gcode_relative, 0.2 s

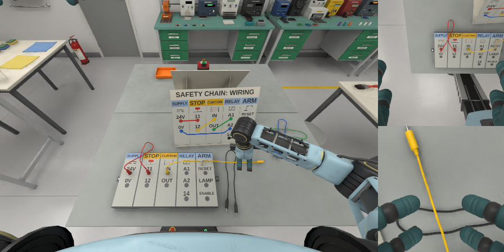R 386 -248 934, -7 -30 -95, -97 23 0, 36, tips 19 -26 110, 19 26 111, -19 27 111, -19 -27 111. L 469 271 1468, 0 0 -100, 0 -100 0, 112, tips 19 66 131, 19 -66 131, -19 -66 131, -19 66 131. Base. Head 0 53. Camera 128 0 1524, 60 0 -80, 0 -100 0

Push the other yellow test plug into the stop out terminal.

T1 G91 G1 X3.1 Y-10.1 Z0.8 A3.0 B-1.0 C-13.4 S36.1
T2 G91 G1 X-0.2 Y-0.4 Z0.2
